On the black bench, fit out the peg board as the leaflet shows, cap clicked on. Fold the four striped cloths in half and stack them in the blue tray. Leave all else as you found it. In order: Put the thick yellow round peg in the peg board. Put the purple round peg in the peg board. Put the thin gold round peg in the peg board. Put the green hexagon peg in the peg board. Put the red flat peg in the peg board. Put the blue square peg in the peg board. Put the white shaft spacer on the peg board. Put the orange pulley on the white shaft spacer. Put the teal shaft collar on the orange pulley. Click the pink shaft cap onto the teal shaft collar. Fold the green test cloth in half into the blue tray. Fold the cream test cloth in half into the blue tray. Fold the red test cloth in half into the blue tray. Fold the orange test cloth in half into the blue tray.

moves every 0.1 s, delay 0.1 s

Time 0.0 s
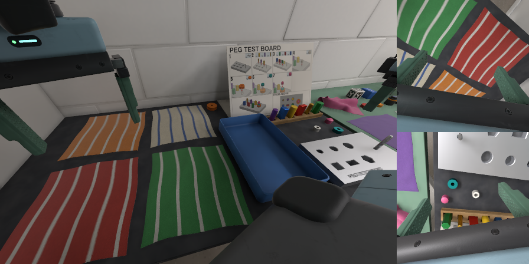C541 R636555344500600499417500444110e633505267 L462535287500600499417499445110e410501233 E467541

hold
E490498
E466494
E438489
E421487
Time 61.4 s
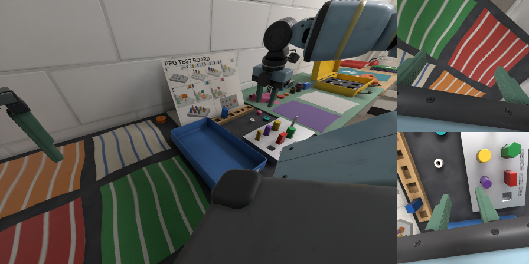C537 R560559373512599510561501421041e608503312 L443538269500600499442499419110e414503200 E446537

R471500524501498501500e477500526
R472502523500498501500e478502525
R473506521499499502500e479505525
R474508519499499502500
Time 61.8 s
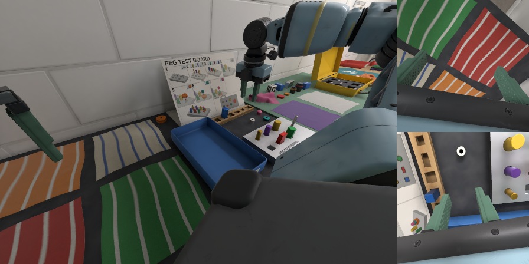C537 R548560383510599509563501422041e598504324 L443538269500600499442499419110e414503200 E446537

R475511517499500503500
R478512516498500503500
R481513515498501503500
R484514513498502503500e488513515
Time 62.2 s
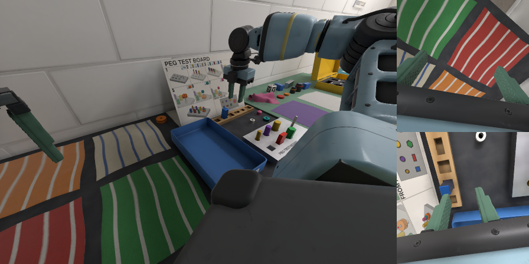C537 R538565390506600506562501422041e590508332 L443538269500600499442499419110e414503200 E446537

R487514511498502504500e492515513
R490513510497502503500e492514511
R492512509498502503500e493511509
R494511507498502502500e495509507
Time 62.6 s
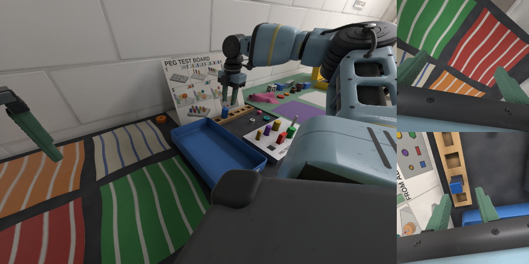C537 R534571394502600502560500420041e586513337 L443537269500600499442499419110e414503200 E446537

R496508505499501502500e497508506
R498507504499501501500e498507504
R498504503499501501500
R499502501
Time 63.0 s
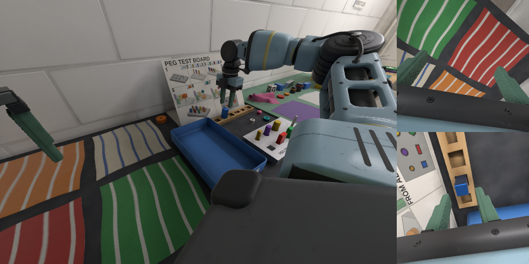C537 R533574396500600500558500419041e585516339 L443538269500600499442499419110e414503200 E446537

hold
R500500500
hold
hold
R500503500
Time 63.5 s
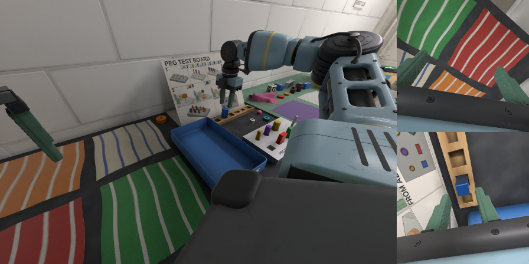C537 R533574396500600500558500419041e585516339 L443537269500600499442499419110e414503200 E446537

R500507500
R500513500
R500516500
R501518501
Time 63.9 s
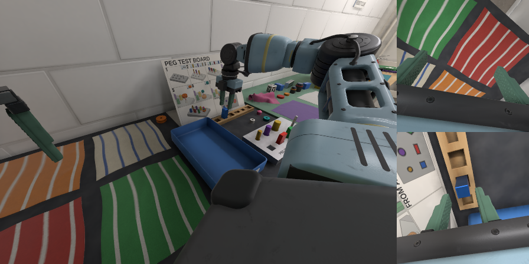C537 R532578396500600500558500419041e585518340 L443537269500600499442499419110e414503200 E446537

R500518501
R500514500
R500509500
hold
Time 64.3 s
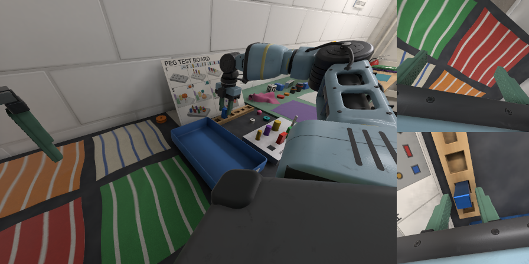C537 R533584396500600500558500419041e585521341 L443537269500600499442499419110e414503200 E446537

R500501500
hold
R500500500
R500500500500500500460
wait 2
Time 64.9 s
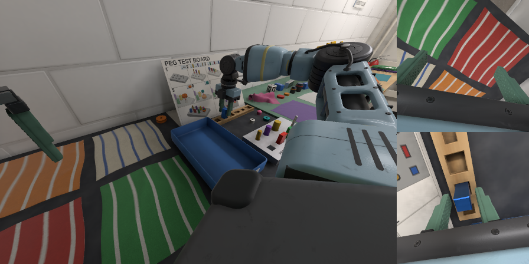C537 R533585396500600500558500419032e586521341 L443537269500600499442499419110e414503200 E446537

hold
hold
hold
R500496500
R500491500
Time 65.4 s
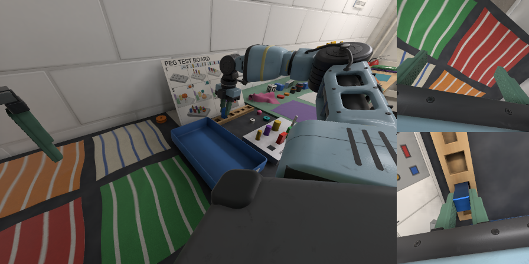C537 R533585396500600500558500419022e585521341 L443537269500600499442499419110e414503200 E446537

R500484500
R500479500
R500475499
R500475499
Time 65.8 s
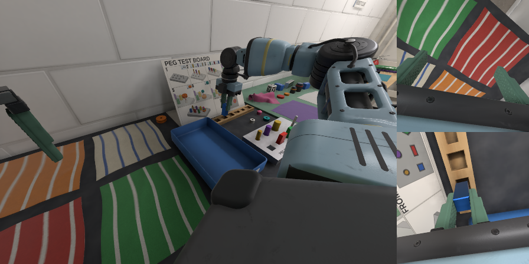C537 R533576396500600500558500419022e585518340 L443537269500600499442499419110e414503200 E446537

R501475499
R502476496
R506479489e509493492
R511484482e517496489
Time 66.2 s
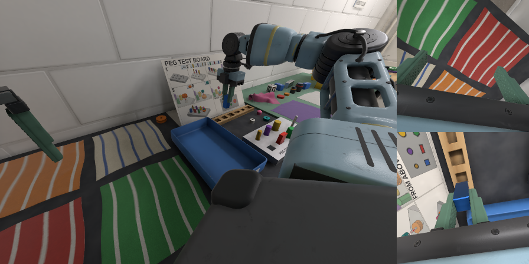C537 R534566394500600500558500419022e587514337 L443538269500600499442499419110e414503200 E446537

R515490475e522492483
R518497469500501500500e525487477
R521500465e528487472
R522500462e529488469
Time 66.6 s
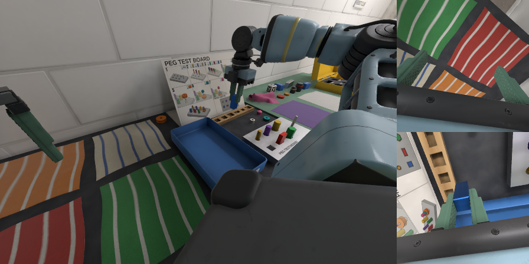C537 R541564381500600501558501418022e598510328 L443538269500600499442500419110e414503200 E446537

R523500460e527488467
R523500460499501499500
R523500460
R523500459500501500500
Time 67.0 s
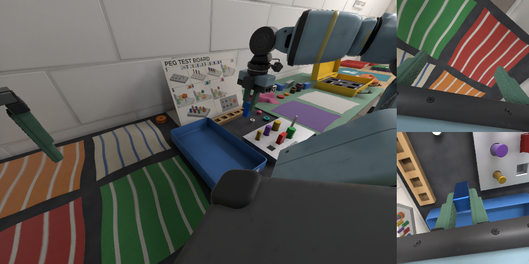C537 R550564364500600501557501418022e609506313 L443538269500600499442500419110e414503200 E446537

R522500459
R522500460e523504462
R521500463499501500500e525518469
R519501467e524527475
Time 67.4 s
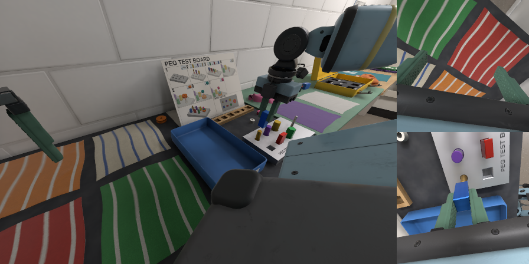C537 R560564347499600501556502417022e620508297 L443538269500600499442500419110e414503200 E446537

R515504474e519528482
R511508482e513525490
R506512490500500499500e508517495
R502515496e504508498
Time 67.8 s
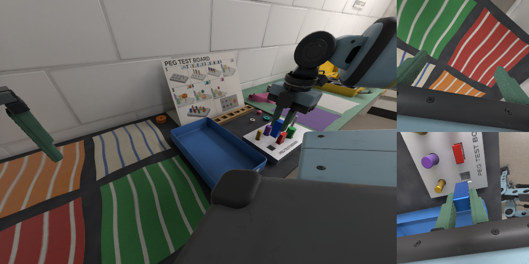C537 R564567339499600501556501417022e626518291 L443537269500600499442500419110e414503200 E446537

R501516499
R500516500
R500514501
R500511500
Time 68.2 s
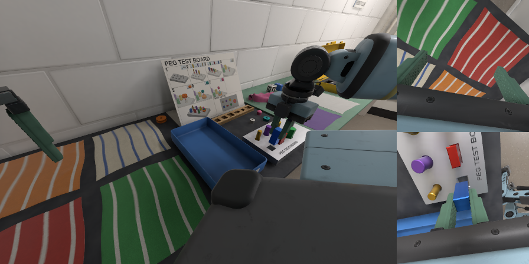C537 R565574339500600501556501417022e627520291 L443538269500600499442499419110e414503200 E446537

R500506500
hold
hold
R500502500
R500505500
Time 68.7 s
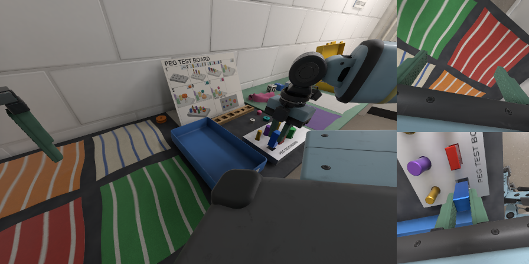C537 R565576339500600501556501417022e627520291 L443538269500600499442499419110e414503200 E446537

R500507500
R500508500
R500508500
R500508500
